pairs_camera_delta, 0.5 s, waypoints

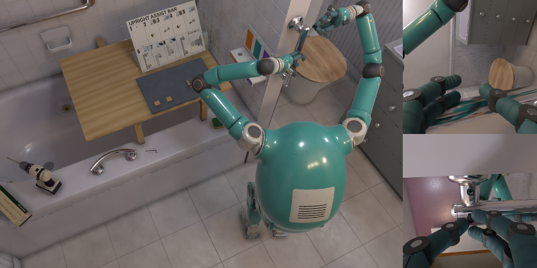R 504 -469 1477, -91 38 -18, 3 49 87, 0, tips 0 -10 145, 12 10 146, -12 5 146. L 444 -332 1558, 76 -23 61, -34 66 67, 22, tips 0 20 145, 12 -19 146, -12 -19 147. Base. Camera 2329, 2 -53 -85

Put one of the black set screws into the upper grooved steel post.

R: position x=-20 y=-9 z=+10 rotation rx=+0.2 ry=+0.0 rz=-0.6 thumb thumb_x=+0 thumb_y=+1 thumb_z=-1 index index_x=+0 index_y=-3 index_z=-1 middle middle_x=+0 middle_y=+0 middle_z=+0 | L: position x=-1 y=-2 z=+1 rotation rx=-0.4 ry=+0.0 rz=-0.3 grip=+1 thumb thumb_x=+0 thumb_y=+0 thumb_z=+0 index index_x=+0 index_y=+0 index_z=+0 middle middle_x=+0 middle_y=+0 middle_z=+0 | base forward=+0 left=+0 turn_left=+0.0
